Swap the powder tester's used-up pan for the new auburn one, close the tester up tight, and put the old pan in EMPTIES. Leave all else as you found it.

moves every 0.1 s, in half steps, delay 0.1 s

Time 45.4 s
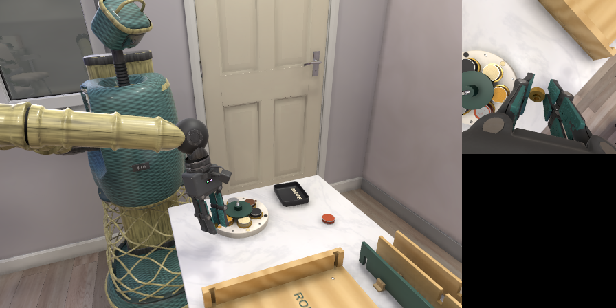C525 R481623407520596478428499430029e356539389

R498508486470500468500e474500501
R497508484468502469500e476508496
R497508484470502468500
R500510485470500468500
R500510485470500468500
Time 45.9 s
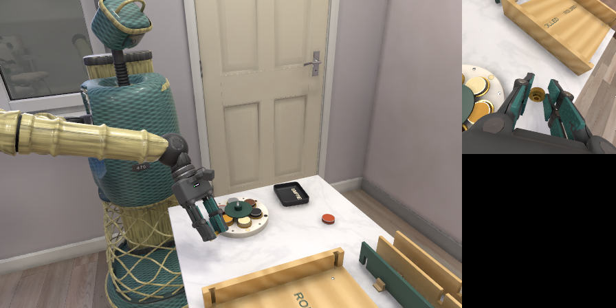C525 R480625402545576452428499430029e349540388

R498508486470500468500
R497510484468502469500
R497510484470502468500
R499514489474500472500
R498516492482500480500
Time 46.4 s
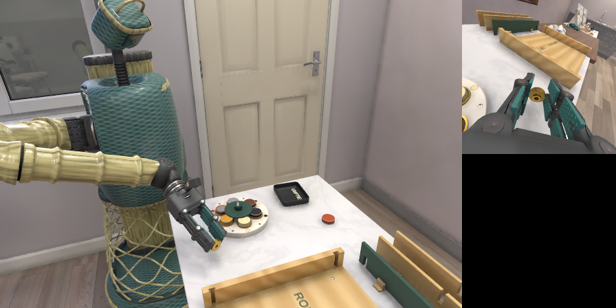C525 R480627398562544435428499431029e347554383

R498522496490500487500
R500524500
R500520500
R500512500
hold
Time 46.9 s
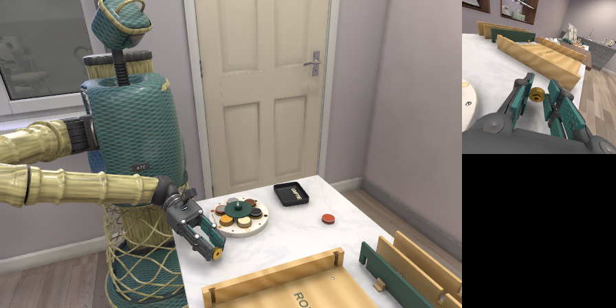C525 R480632396566531432428500431029e348563380

hold
hold
R501506502
R501514502
R501516502
R500510500
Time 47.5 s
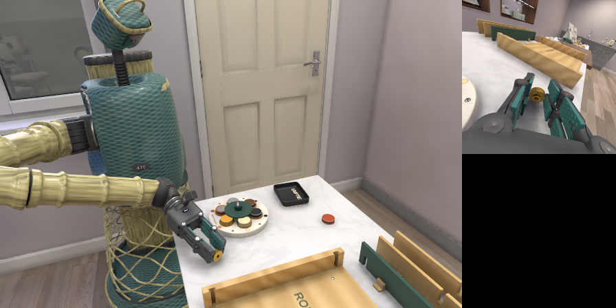C525 R480634397566531432428500431029e349565379

R500504500
hold
hold
R500504500498500501511
hold
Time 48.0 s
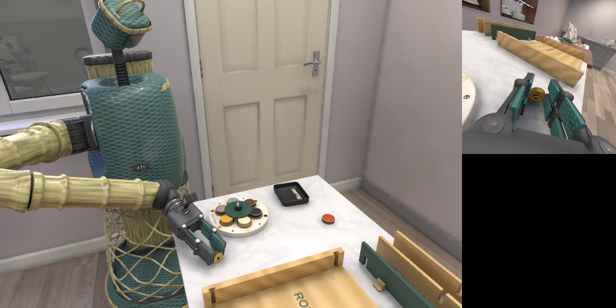C525 R480636397566531432428500431029e349566379

hold
hold
hold
hold
R498496496507500506500
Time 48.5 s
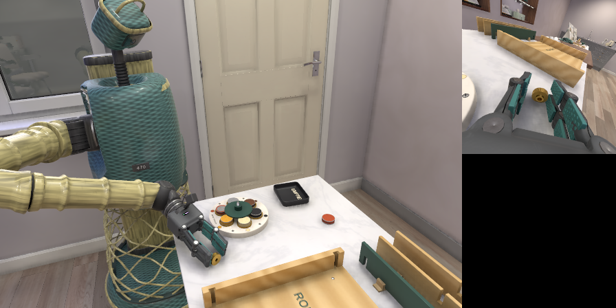C525 R480636397566531431428499431040e349566379

R496494491514500511500
R498492490522500519500
R501492493526500523500
R506490495526500528500
R507492497528500527500
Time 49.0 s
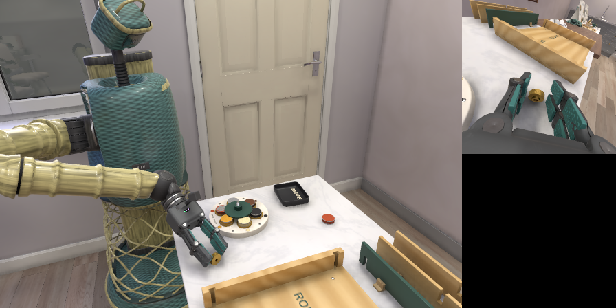C525 R479635395560551438428500431040e346558381

R506494495528500527500
R504496494529500529500
R506496495529500529500
R508496494528500527500
R506500495528500527500
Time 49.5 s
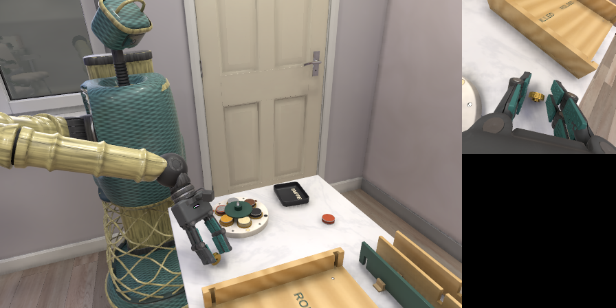C525 R481633393543578455428500431040e349543387

R506500495528500527500
R506502495528500527500
R506502493528500527500
R506504495528500527500
R506506495528500527500
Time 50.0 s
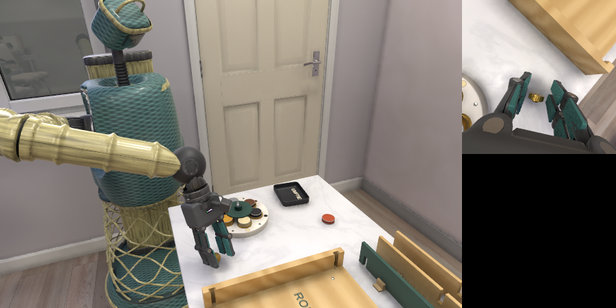C525 R483634391522595478428500431040e356540388

R506506495526500528500e540534491
R506508495526500528500e544536491
R505510496528500527500
R505510496525500526500
R505508496521500521500
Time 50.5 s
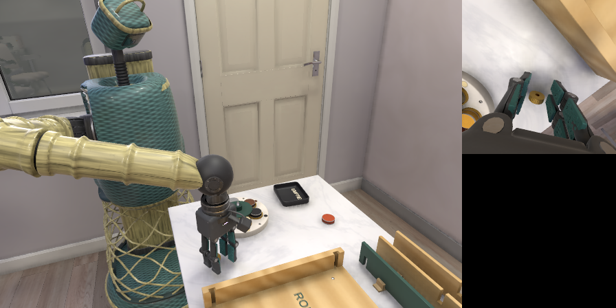C525 R484636390497600504428501431040e368549386

R504506498514500516500
R502504499506500508500
hold
R500500500500500500500
hold
hold
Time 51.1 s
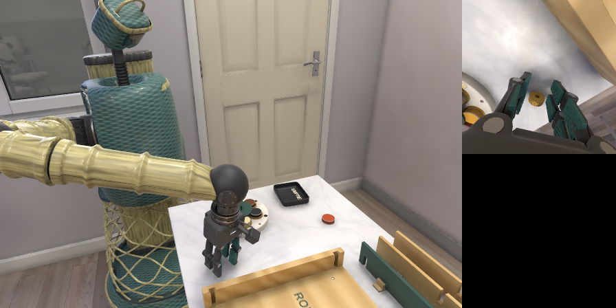C525 R485637390488598513428500431040e375553386

R497500499
R496500500500500500480
hold
hold
hold
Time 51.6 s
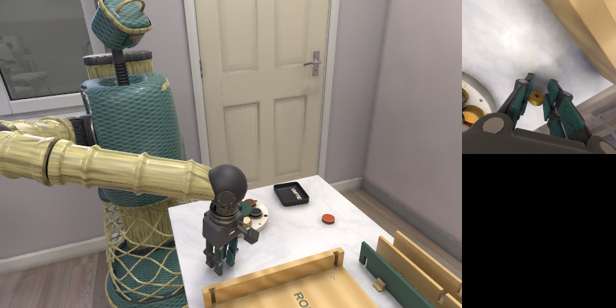C525 R484637390488598513428500431027e374553386

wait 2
R501496502493500494504
R499492503487500486500
R497488503482500480500
R495486504476500476500
R495486504472500473500
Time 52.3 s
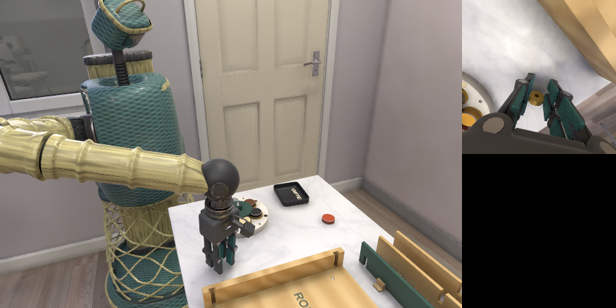C525 R484636390496600504428500431027e369549386

R496488506472500473500
R495490504474500472500
R495492504474500472500
R494492505475500474500
R494494505473500475500e468482506
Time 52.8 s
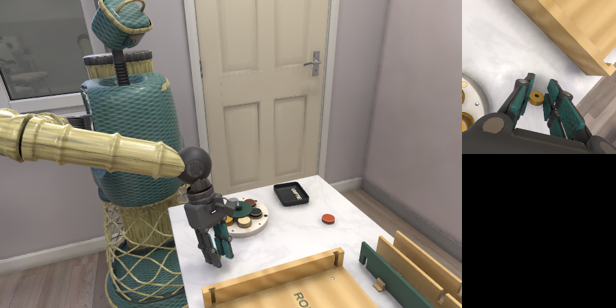C525 R483633391521595479428500431027e358540388

R494496507472500473500e470492503
R494496507472500473500
R494498507472500473500
R494500507472500473500
R494502505475500474500
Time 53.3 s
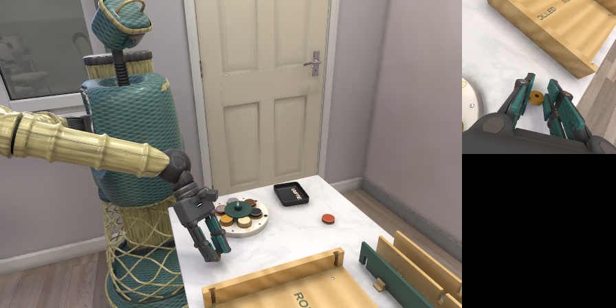C525 R481632393543579456428500431027e351538389

R495502504474500472500
R495504504472500473500
R495506504472500473500
R496506506472500473500
R494508507472500473500
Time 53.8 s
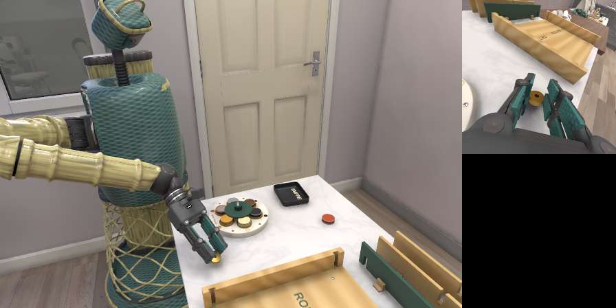C525 R480633394559553439428500430027e348549384

R495508504477500478500
R497508503484500483500
hold
hold
R500500500498500501500
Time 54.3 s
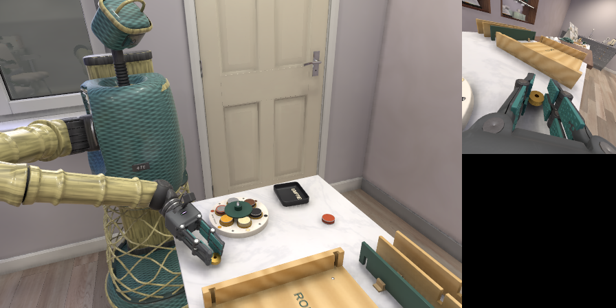C525 R479634395567531432429501430027e348561380

hold
hold
R500506500
R500510500
hold
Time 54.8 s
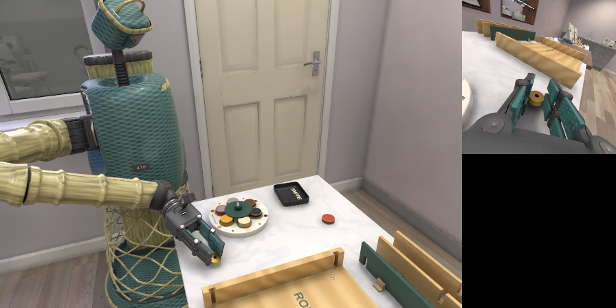C525 R479635395567531432429500430027e349561380

hold
R502504499500502500517
hold
hold
R500500500
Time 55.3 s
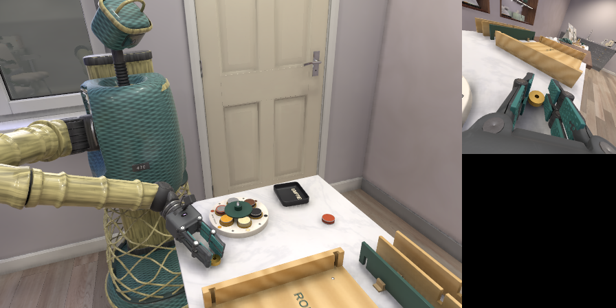C525 R479636395566530431428500431039e349562380

hold
hold
R500482500
R500462500
R501440502501498502500
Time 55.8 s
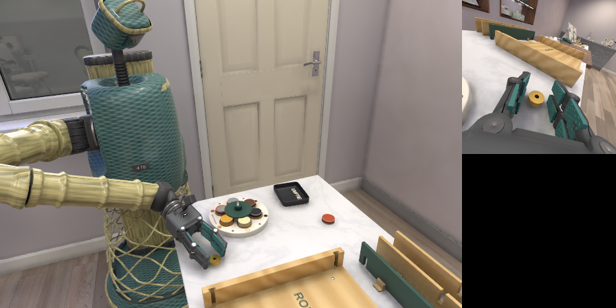C525 R479635395566530431428500431044e349562380

R503426507502498504506
R507426519504496505500
R512436532507494510500
R524456553511488519500
R534472575516482526500
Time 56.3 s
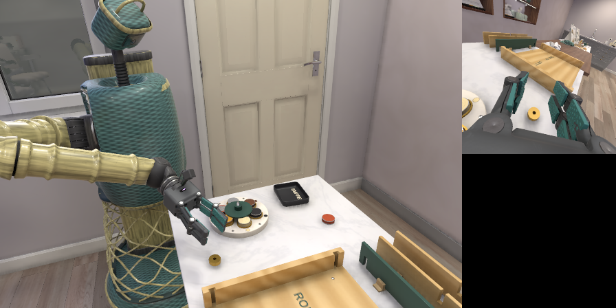C525 R480617399567535434430499428050e345547385

R541486589520480528500
R542496597523478531500
R544500601523474531500
R543498599522474529500
R537500584521478526500
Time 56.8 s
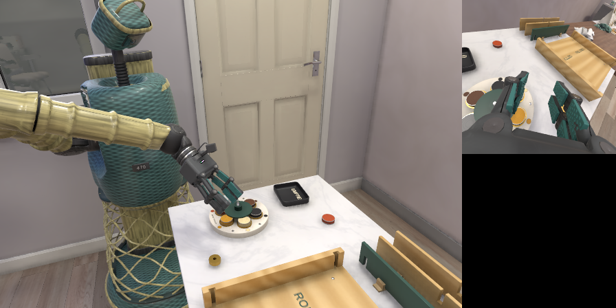C525 R491614423564563456446497416050e358528395

R528504566515482519500
R516514539509488511500
R507520515504494505500
R501516502
R500510500
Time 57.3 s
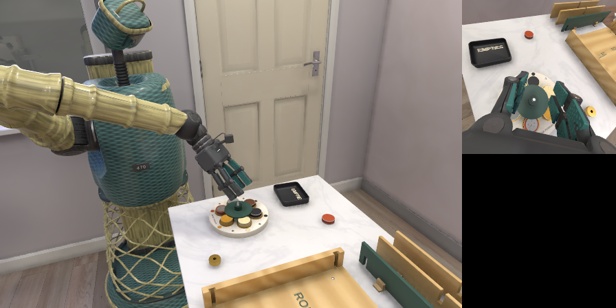C525 R498616437559576473458500409050e368523399

hold
hold
hold
R500510500501500502490
R500522500
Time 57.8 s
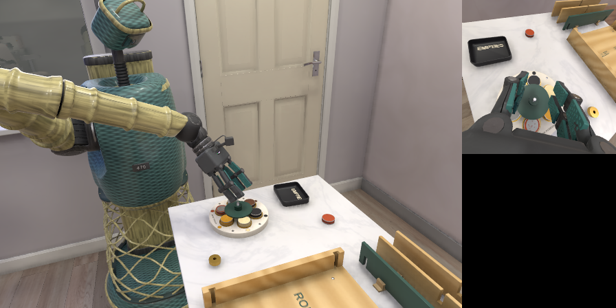C525 R498617437559576473458500409050e368524399

R502532499
R503534501
R503530501
R502524499
R500514500
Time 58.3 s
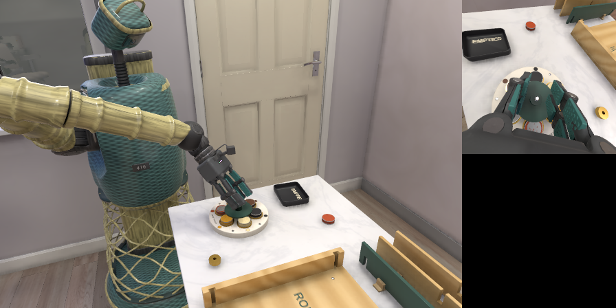C525 R498625437558577473458500409040e372528397

hold
hold
R500500500500500500473
hold
hold
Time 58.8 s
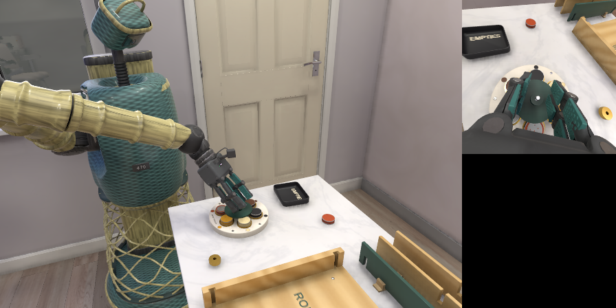C525 R498627437559577473458500409039e372530396

hold
hold
hold
R500484500
R500468500
R502448499
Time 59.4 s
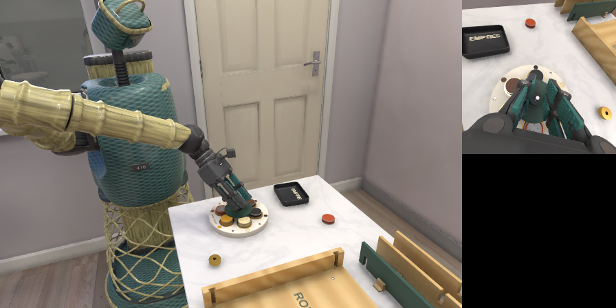C525 R498626437559577473458500409023e372529396

R507440492
R527456468500502500500
R547478443500504500500
R560498429500506500500
R563502422499508498500
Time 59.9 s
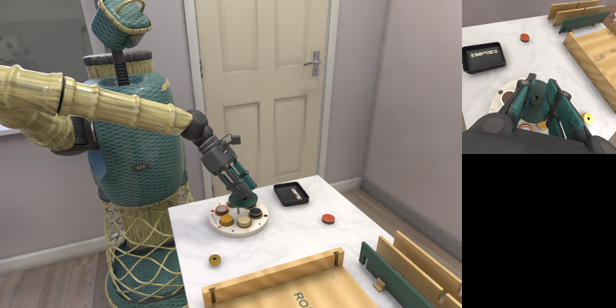C525 R503614431558577473457500410023e370523399

R563504422499508498500
R559510427499506498500
R546526442499504498500
R533540461497504499500
R517556479
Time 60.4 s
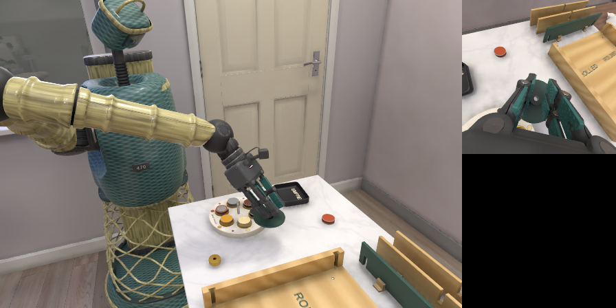C525 R519617411556577470452501412023e378530397

R506566493
R500558500
R498544501
R501530502
R501522502
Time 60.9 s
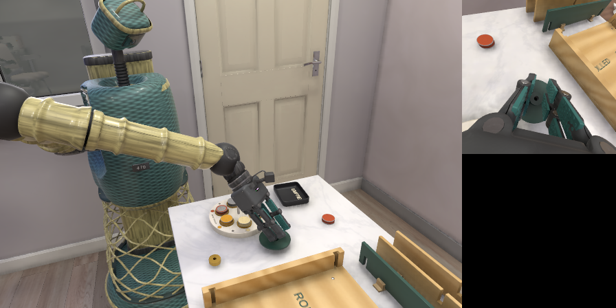C525 R521632408556576468451500413023e384538394

R500512500
hold
hold
R500504500500500500517
hold
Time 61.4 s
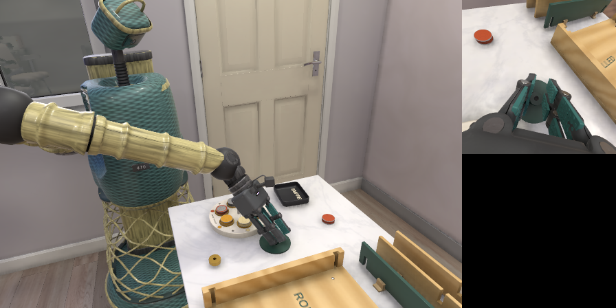C525 R521634408556576468451500413023e385540394

R500500500
hold
hold
hold
R500484500
R500464500
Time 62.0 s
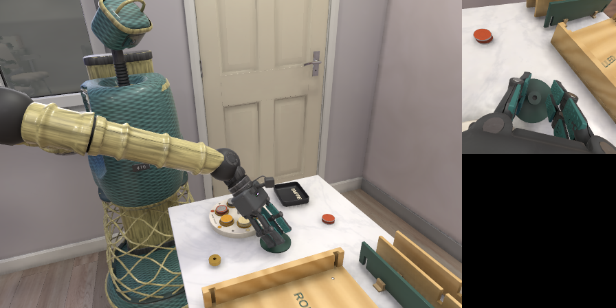C525 R521635408556576468451500413040e385540394

R496442502500502500500
R493430508503504501516
R480432518503512503500
R465444529502524504500
R447466547502538504500
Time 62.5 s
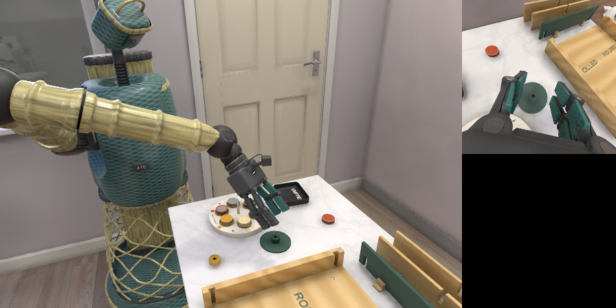C525 R518619411553577465445501416056e381531398

R431484560504548505500
R421494567503556503500
R416500572501560502500
R414502572496560502500
R418504571495558503500
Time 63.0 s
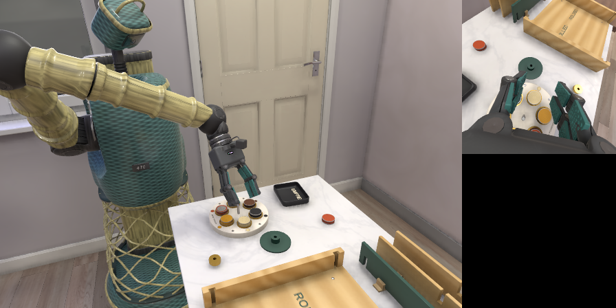C525 R498615428531579447413501451056e384516409

R432510558496548500500
R450520540496534500500
R472526521498520501500
R489526509
R499518503
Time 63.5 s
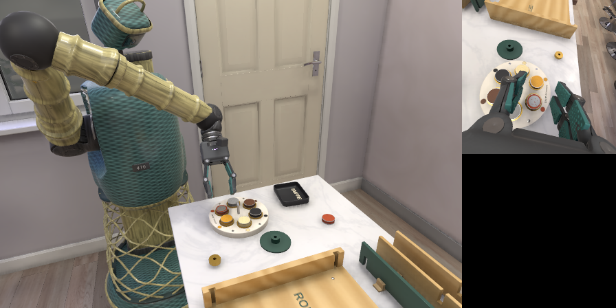C525 R485619439513577437402501481056e393508420

R500510500
R500504500
hold
hold
R500510500498500501492
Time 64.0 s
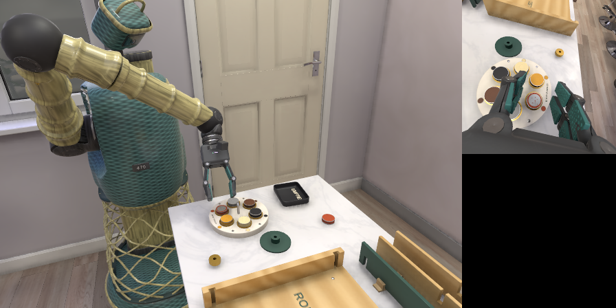C525 R485621439512577437402500482056e395509420

R500522500
R500530500
R497534499
R497530499
R500524500
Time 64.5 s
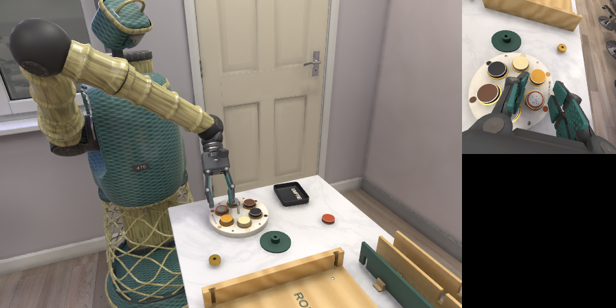C525 R484628439512576436402500482048e398512419

R500514500
hold
hold
R500498500502500499478
hold
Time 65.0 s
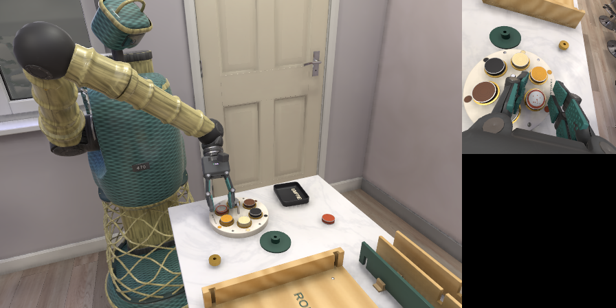C525 R484630439512576437402500482048e400514419

hold
hold
hold
hold
R499484503
R501468502
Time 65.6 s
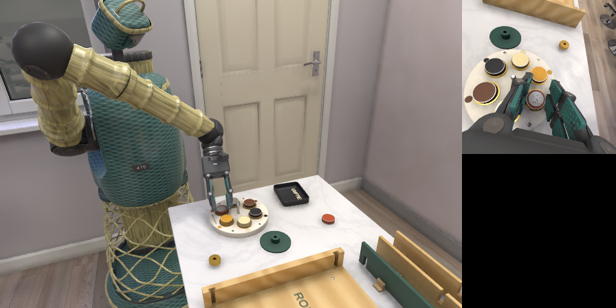C525 R484630439512577437402500482034e400514418

R503448501
R508438503501494502500
R525446511504482505500
R546464519510468507500
R564484524512454508500
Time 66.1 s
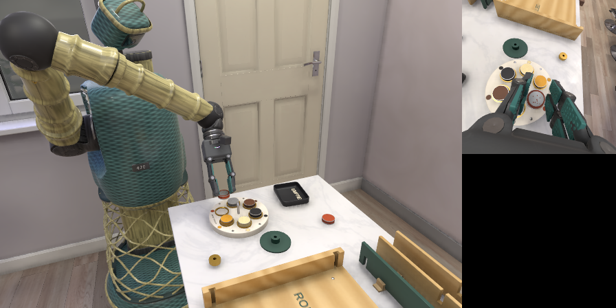C525 R488617441516579440404499472034e393509420

R575496529512444508500
R577500533511442504500
R579500534510440502500
R579502532506438499500
R579502532505438497500
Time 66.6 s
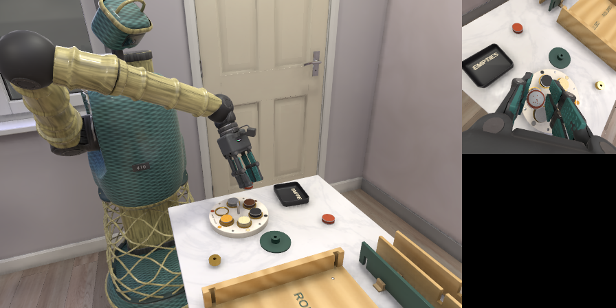C525 R508615449537585462430498428034e394517412

R579502534504440494500
R578502535503440492500
R578500535501438488500
R577500533498440486500
R572504528497446484500
